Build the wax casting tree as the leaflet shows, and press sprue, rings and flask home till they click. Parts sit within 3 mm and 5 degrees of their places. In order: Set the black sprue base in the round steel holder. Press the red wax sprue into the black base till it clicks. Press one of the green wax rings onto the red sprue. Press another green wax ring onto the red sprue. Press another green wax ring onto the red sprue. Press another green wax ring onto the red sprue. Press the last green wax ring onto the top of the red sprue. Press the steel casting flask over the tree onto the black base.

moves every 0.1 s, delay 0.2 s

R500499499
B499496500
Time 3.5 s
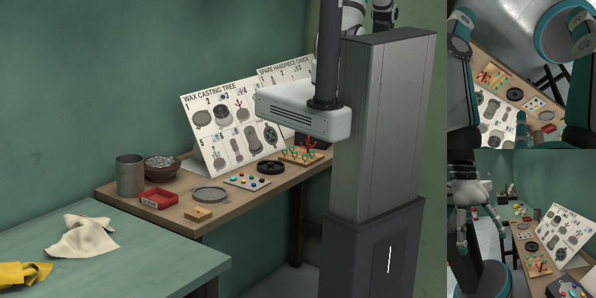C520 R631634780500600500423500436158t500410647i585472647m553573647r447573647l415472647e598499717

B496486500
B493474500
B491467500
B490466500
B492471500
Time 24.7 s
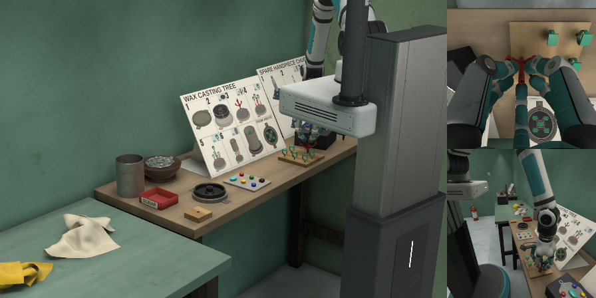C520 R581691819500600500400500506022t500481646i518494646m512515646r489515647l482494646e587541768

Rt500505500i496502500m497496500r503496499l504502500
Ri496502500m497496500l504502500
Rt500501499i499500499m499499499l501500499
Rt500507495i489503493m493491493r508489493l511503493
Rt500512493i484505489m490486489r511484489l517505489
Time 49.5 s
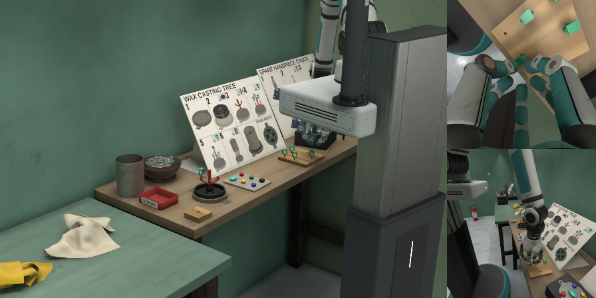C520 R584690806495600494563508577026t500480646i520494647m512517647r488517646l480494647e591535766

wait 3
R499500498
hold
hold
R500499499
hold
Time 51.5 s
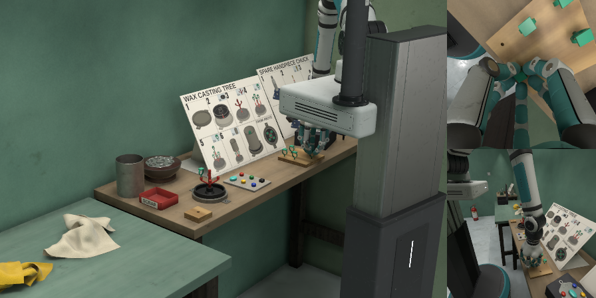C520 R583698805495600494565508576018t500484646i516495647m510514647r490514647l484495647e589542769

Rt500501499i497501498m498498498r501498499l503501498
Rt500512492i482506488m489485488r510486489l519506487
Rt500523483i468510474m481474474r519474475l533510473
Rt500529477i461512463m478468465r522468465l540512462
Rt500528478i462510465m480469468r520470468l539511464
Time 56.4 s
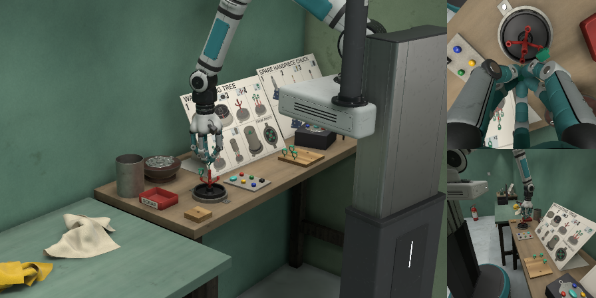C520 R490680734506600495423508563008t500487646i513496646m506509645r494509645l488497646e530527718

R501505499500499500500t500530475m489471477r512472477l540508463
R502506499500499500500
R502506499
R501505500500499501500
R501504500
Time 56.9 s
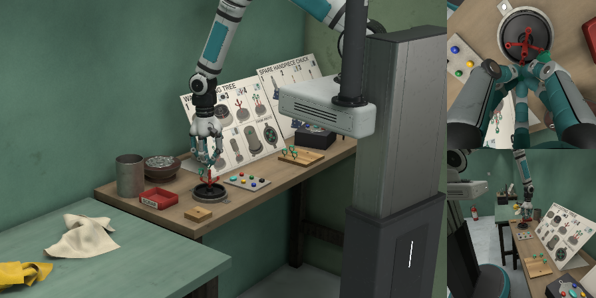C520 R490682734507600495422508562008t500487646i513496646m506509645r494509645l488497646e529529718

hold
R502500500i460507463m490472477r511473478
hold
hold
R501502500
R501505500
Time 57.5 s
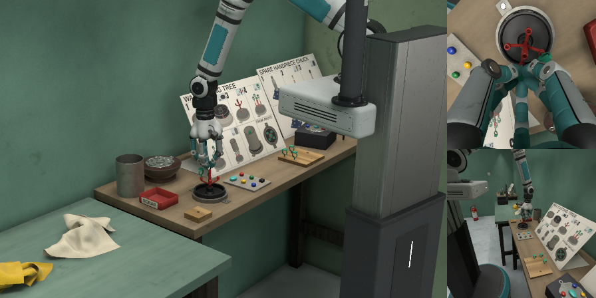C520 R490684734506600495421507561008t500487645i513496646m506509645r494509645l488497646e528530719

R501505500t500531475m491472478l540507463
R501507500
R501509499
R502510499t500528479i463512466m479470467r521471468l538512465
R502510499
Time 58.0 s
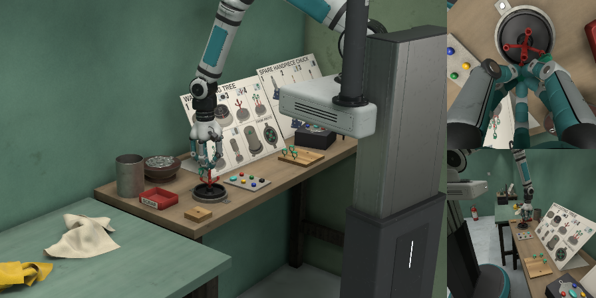C520 R490686734506600495421507561008t500487645i512496646m506509645r494509645l488496646e527532719

hold
hold
R502506500
R502502500t500522485i470509476m484476477r516477478l531509475
R502500499t500508496i488503494m494491494r506491494l512503494
R502499500t500499500i500499500m500499500r500499500l500499500
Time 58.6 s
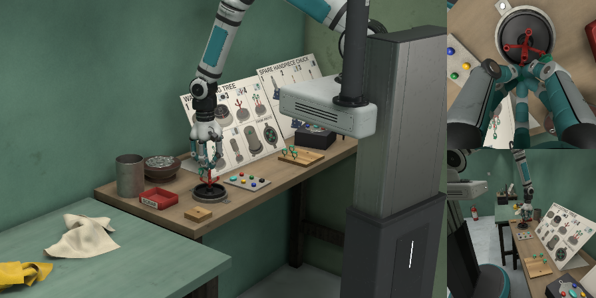C520 R490685734506600495421508561007t500487646i513497646m505509645r495509644l488497646e528532719

R501499500m500500499r500500499
Rt500500499i500500499m500500499r500500499l500500499
Rt500500499i500501499m500500499r500500499l500501499
Rt500499499i501500499m500501499r500501499l499500499
hold
hold
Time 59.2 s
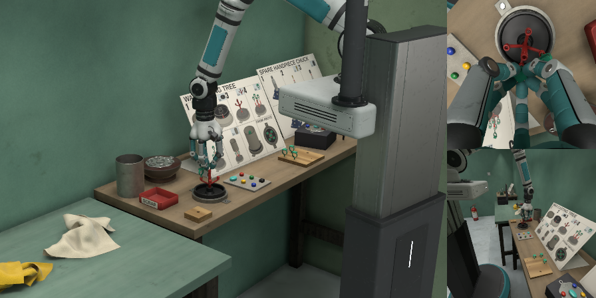C520 R490685734506600495421508561014t500483645i516496646m507512645r492512644l485496646e528531719

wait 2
R502493500
R502486500t500498500i502500500m501501500r499501500l498500500
R505475504500499500500t500497500i504499500m503504501r497503501l496499500
R511467510500497500500t500497501i504498501m504504502r496504502l496498501
R520468521500494500500
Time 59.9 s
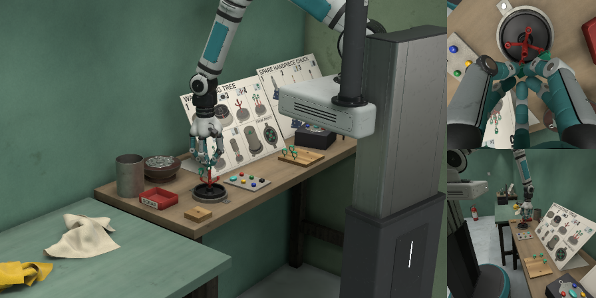C520 R490681735506600495421508561016t500482645i516496646m508512644r492513644l484496646e529529718

R529475531500490500500t500499501m502502501
R534484537500486499500r499501501
R536491539500483499500m501501500
R536496539500480500500
R537499539500478500500
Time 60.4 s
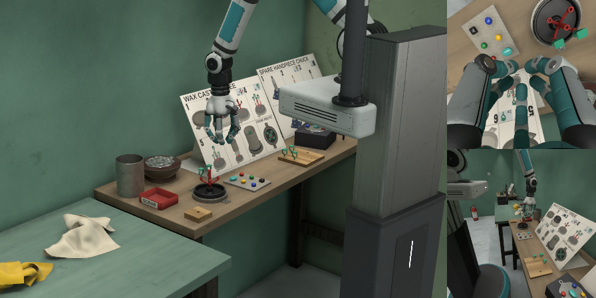C520 R504668750507600496411508545025t500479646i520494646m511516646r488516646l481494647e541518723

R537502539500477499500
R537504540501477499500
R536506540501477500500
R536507539501477500500
R537508539501477500500
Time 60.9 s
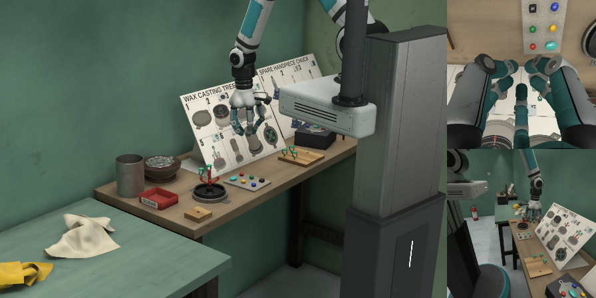C520 R523669772508600499400508505025t500479646i520494646m512517646r488517647l481494647e552517735

R536508539501477500500
R536509539501477500500
R536510539501477499500
R536512539501477499500
R535513538501477500500
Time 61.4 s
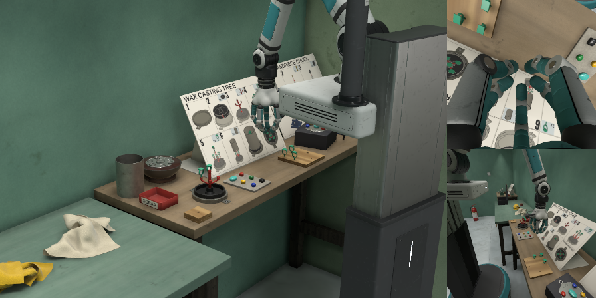C520 R543674794507600503408507462025t500479646i520494646m512517646r488517647l481494647e562522747

R533516536501479500500
R529518532501481500500
R523519525500484500500
R516518517500487500500
R509514509501491500500
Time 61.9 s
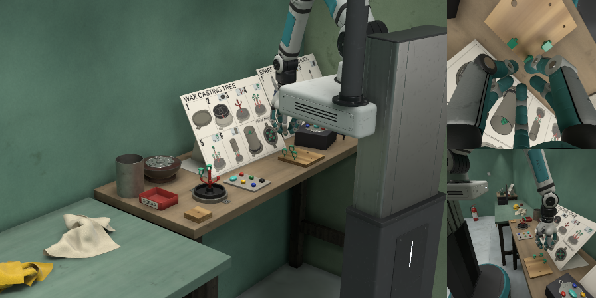C520 R561684815505600505432507427025t500479646i520494646m512517646r488517647l481494647e574534762

R504510503501495499500
R501505500
R500502499
R500500499
hold
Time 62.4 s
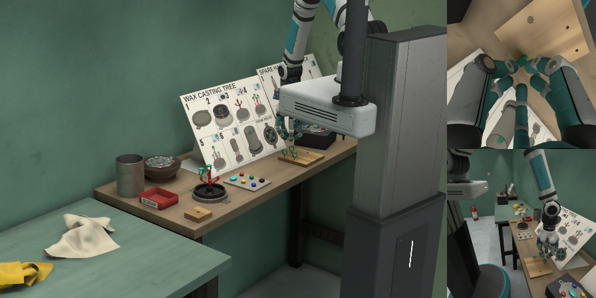C520 R564689818505600506439508421025t500479646i520494646m512517646r488517647l481494647e575538765

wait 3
R500499499
hold
R500499499
R500499499
hold
R501500499
R503503500501502501500
R504508500501503501500
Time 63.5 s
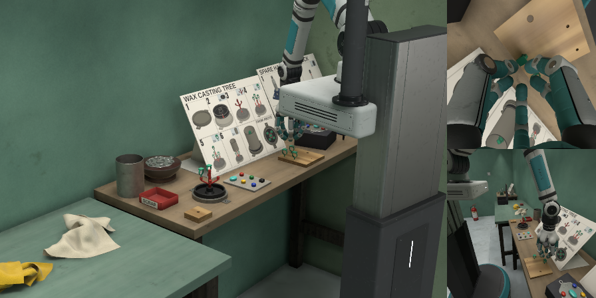C520 R563689817505600506439508421025t500479646i520494646m512517646r488517647l481494647e574539764

R504514500500503500500
R504517500
R503514500
R501509500t500502500i499500500m500499500r501498500l502501500
R500505499t500505500i496501500m498497500r503496500l505502500
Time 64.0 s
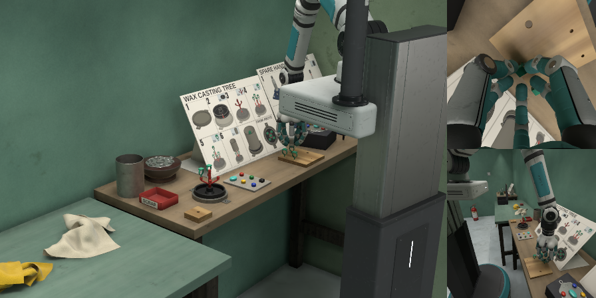C520 R565696818505600506436508424025t500479646i520494646m512517646r488517647l481494647e575543767

Rr503496500l505502500
R500500499t500505500i495502500m497497500r503495499l506502499
Rt500505500i495502500m497496500r503495499l506502499
Rt500505500i495502500r503496500l505501500
Rt500499500i500500499m497496501r500500499l500499500
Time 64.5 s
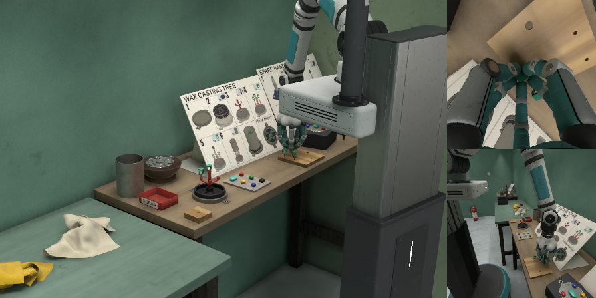C520 R565698818505600506436508424016t500485647i516495647m510514646r491512647l486496647e575546768

Rt500507496i490503494m495493495r506492494l510503494
R501500499t500519488i474508482m486480483r515479482l525508481
Rt500529479i463512469m480471469r521470470l536512468
Rt500530477i461512465m480470468r521468467l538511464
R501498499t500530477i462510466l538510465
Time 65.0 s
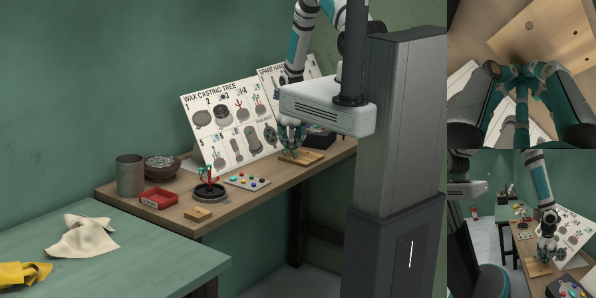C520 R565698818505600506436508424009t500487647i514497646m506510645r494510645l488497646e575546768

R500493499m481472470r519470469
R499487498l538509465
R495477492500498500500i462509466m482472471
R490470485500496500500
R482469474500493500500
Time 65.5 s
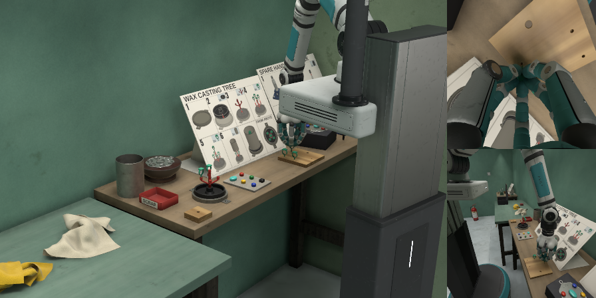C520 R564695817505600506436508423007t500487646i513497646m506509644r495509645l489497646e575543767

R475473466500490500500t500530476r518469470
R471478461500486500500
R470482459499483500500
R470485458499480500500
R471486458500478500500
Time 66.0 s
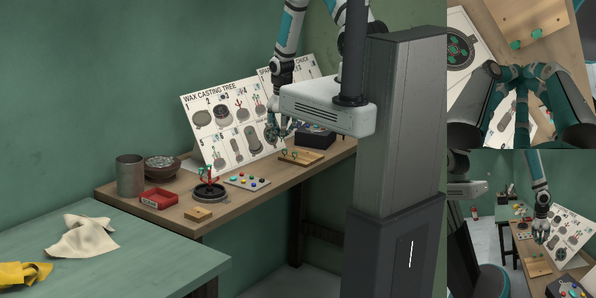C520 R550679798503600508455508411007t500487646i513497646m506509644r495509645l489497646e567525753

R470488458500478501500i461508466m483472472r517469471
R470489458499478501500
R470491458499477500500l539508464
R470491458500477500500
R470492457500478500500
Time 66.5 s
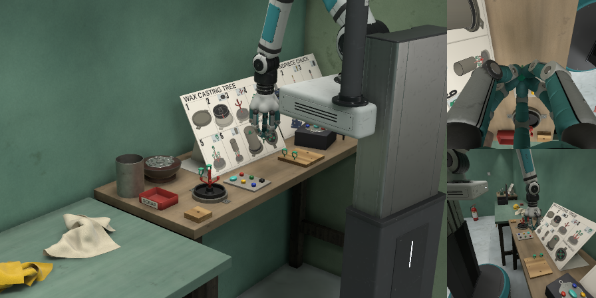C520 R535673778500600508492508401007t500487646i513497646m506509644r495509645l489497646e559518742

R469493458499478501500
R469494458499478501500i461508465m484472473r516470471
R470494458499478500500
R470495457499478500500
R470497457500478501500
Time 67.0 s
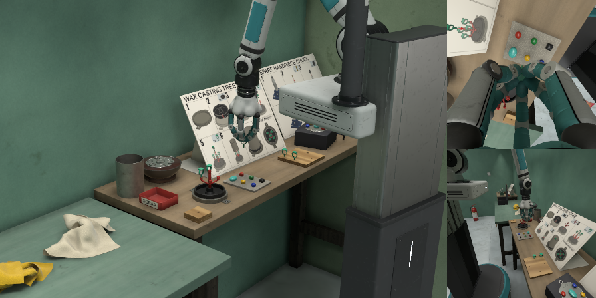C520 R517670754497600508534509406007t500487646i513497646m506509644r495509645l489497646e550513727

R470499458500478501500t500531475m484473474r515470472l539509463
R470502459499480500500
R471507461499484500500
R474512464499487501500
R481516473499490501500
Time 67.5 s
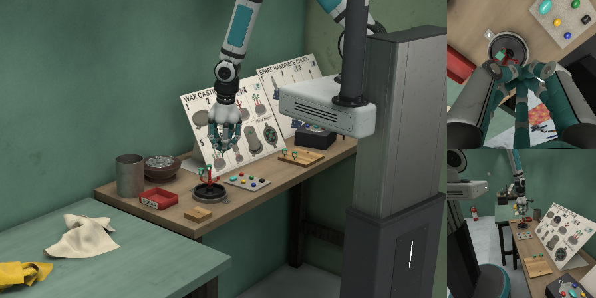C520 R498670729495600506570508429007t500487646i513497646m506509644r494509645l489497646e539514710

R490519484500494501500i461507465m485473475r515470473
R496516493500497501500
R499511498
R501506499
Rm486473476r514470474
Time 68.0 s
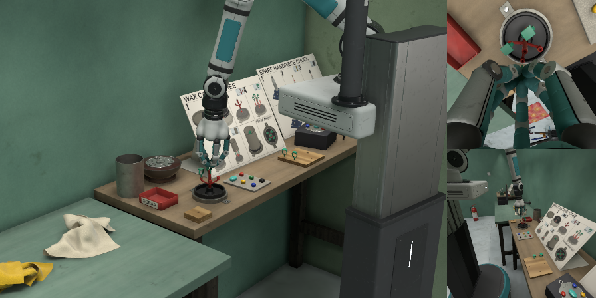C520 R492679720494600506578509437007t500487646i513497646m506509644r494509645l489497646e531521707

R502500500
hold
Ri460507464r513470474l540508462
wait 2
Rm487474477l539508464
hold
R502499500
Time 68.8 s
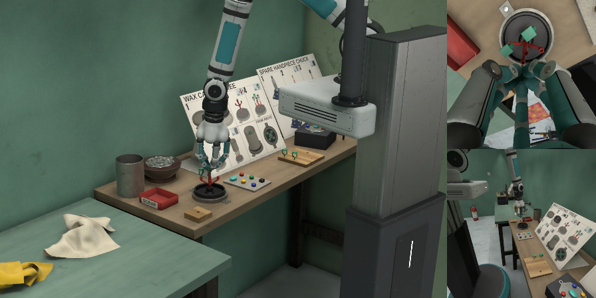C520 R492680720493600505577509437007t500487646i513496646m506509644r494509645l489497646e530522707

Rt500532474r512470475l540508462
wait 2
R502500500m487474478l539508463
R502502500500499500500
R501505500
R501506500499499500500
R501506499i460506464m488474479r511470476
R501505500500500500500
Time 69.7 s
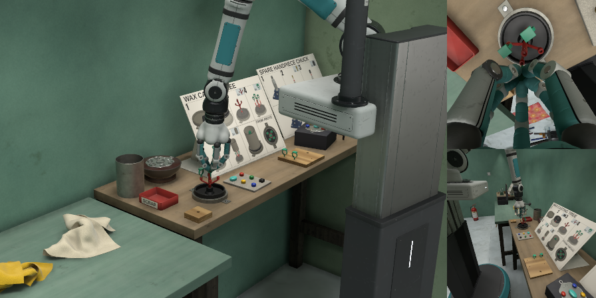C520 R492682720494600505578508438008t500487646i513496646m506509644r494509645l489497646e529524708

R501503500
R501501500
hold
R502500500
Rt500532473m489474479l540507463
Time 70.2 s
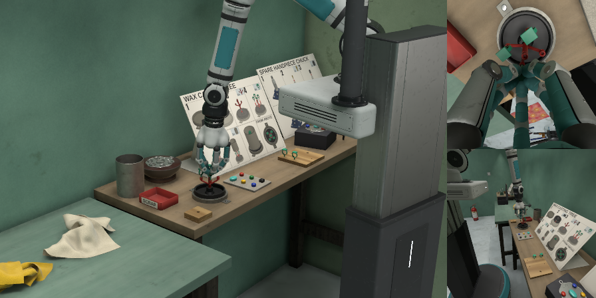C520 R492684720494600505578508438008t500487646i513496646m506509645r494509645l489497646e528525708

Rm489475480r510470477
hold
R501502500
R501504500
R501505500
R502507500
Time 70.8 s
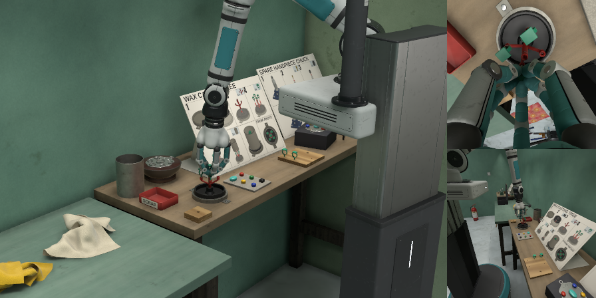C520 R492685720494600505578508438008t500487646i513496646m506509645r494509645l489497646e528526708

R502510500
R502511500t500529478i462512466m480471468r521470467l537512465
hold
hold
hold
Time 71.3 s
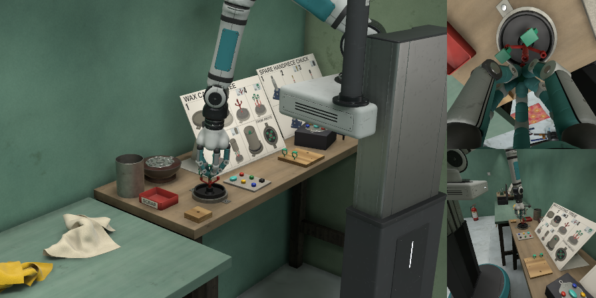C520 R492686720493600505578508438007t500487646i513496646m505509644r494509645l489497646e527527708

R502506500
R502502500t500523485i469509477m484477479r516476478l530509476
R502500500t500508496i488503494m494491494r506491494l512503494
R502499500t500500499i500499500m499500500r500499500l500499500
Rt500500499m500500499r500500499
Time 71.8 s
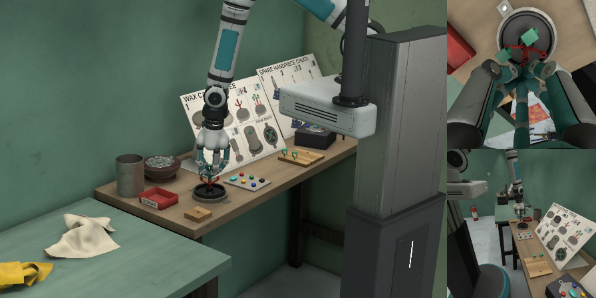C520 R492685720494600505578508438008t500486646i513497646m505509644r495509645l488497646e527526708

Rt500500499i500500499m500500499r500500499l500500499
Rt500500499i500500499m500500499l500500499
Rt500499499i501500499m500501499r500501499l499500499
Ri501500499l499500499
Rt500499500m500500499
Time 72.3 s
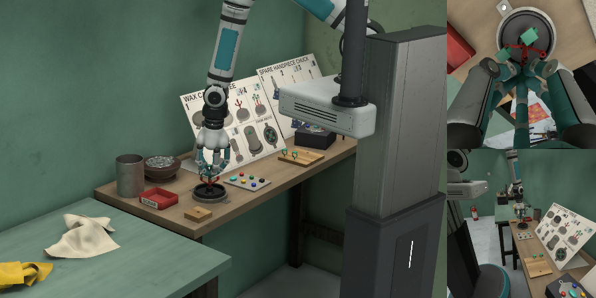C520 R492685720494600505578508438013t500484646i516496646m507512645r493512645l486496646e527526708

Ri501500500l499500500
hold
R501498500i500500501
R501493500i500499500m501501501r499501501l498499500
R502487501t500497501i502498501m503503502r496503502l496498501
R505476504500501500500t500496501i503498501m504504502r496504502l496498501
R510467510500503500500l497498501
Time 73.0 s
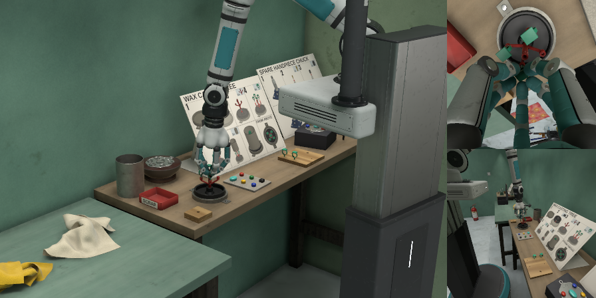C520 R492684720494600505578508438016t500483646i517496646m508513644r492513645l484496645e528525708

R520468520500507500500i502499500
R528475530500510500500m501501501r499501500
R533483536500514500500r499501500
R535490539500518500500
R536496539500520499500
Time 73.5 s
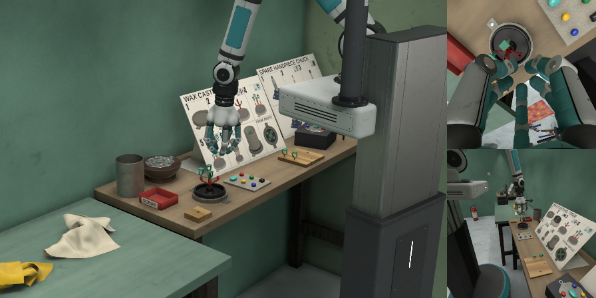C520 R504669733494600505568508427025t500479647i520494646m512517647r488517646l481494647e543512713

R537500539500522499500
R536502540501523500500
R536504540501523500500
R536506539500523499500
R536507539500523499500
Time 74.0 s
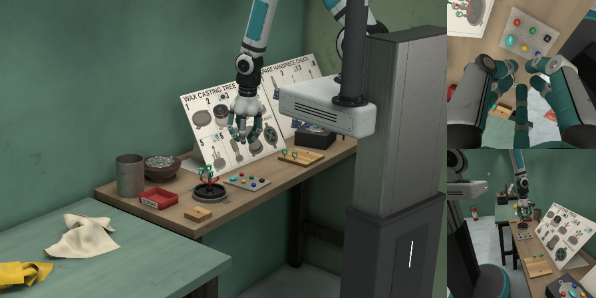C520 R521668753497600507536508407026t500479647i520494646m512517647r488517647l481494647e551511724

R536507539501523500500
R535508540501523500500
R535509539501523499500
R535510539501523499500
R535512539500523500500
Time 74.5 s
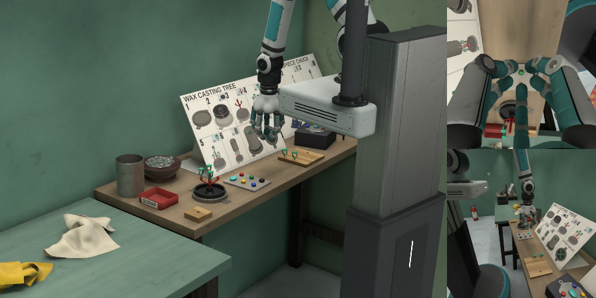C520 R540673774500600507493507401026t500479647i520494646m512517647r488517647l481494647e560514738

R535514538500523500500
R533516536501522499500
R529517532501520499500
R522518525501516499500
R516518517501512500500
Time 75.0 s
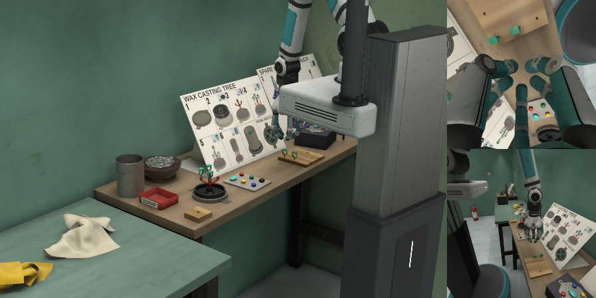C520 R559681795504600506452507413026t500479647i520494646m512517647r488517647l481494647e570523753

R509515509501508500500
R504510503501505500500
R501505500
R500502499
hold
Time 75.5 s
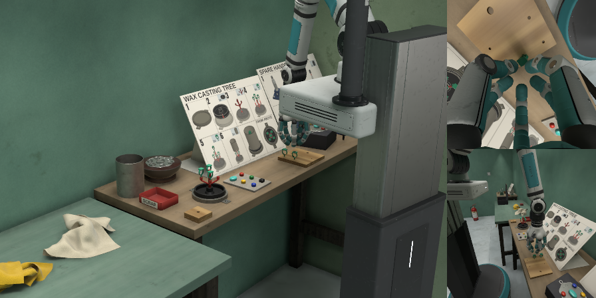C520 R565689802505600506437508422026t500479647i520494646m512517647r488517647l481494647e574532761

hold
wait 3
R500500499
hold
hold
hold
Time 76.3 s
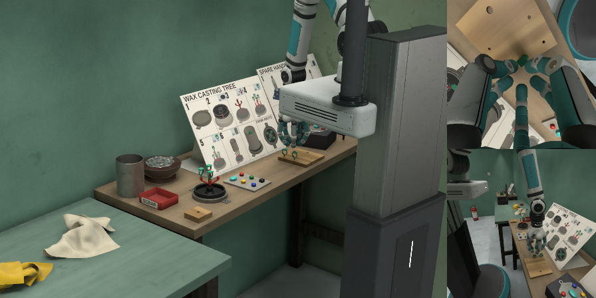C520 R565690802505600506437508422026t500479647i520494646m512517647r488517647l481494647e574533761

R503503499499501500500
R505508499
R505513500
R503516501
R502514500
R501509499t500502500i499500500m499498500r501499500l502501500
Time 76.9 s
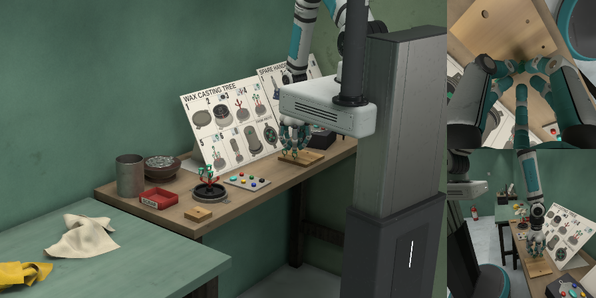C520 R566695802505600505437507423026t500479647i520494646m512517647r488517647l481494647e574537764

R500504499t500505500i496501500m497495500r503496500l505502500
R500502499t500505500
Rt500505500i495501500m497495500r503496500l505502500
Rt500505500i495502500m496495500r503496500l505502500
Rt500506500i495502500m496495500r503496500l505501500
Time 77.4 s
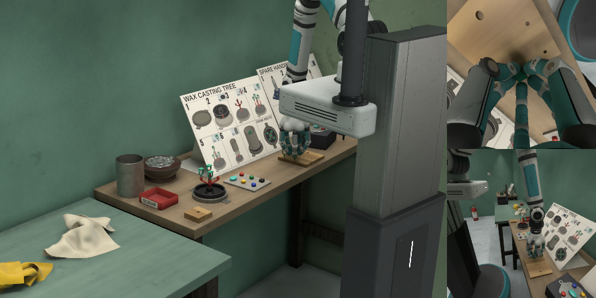C520 R566698802505600505437507423017t500484647i517494647m509513647r490514647l485495647e573540765

Rt500502499i499501499m498498498r501499499l502500499
Rt500512492i484505489m489484487r510486489l517505488
Rt500523483i470509476m481472474r518474476l531509475
Rt500530476i462512465m477466463r522468465l539512463
Ri463511467m478468465r520469468l538510465
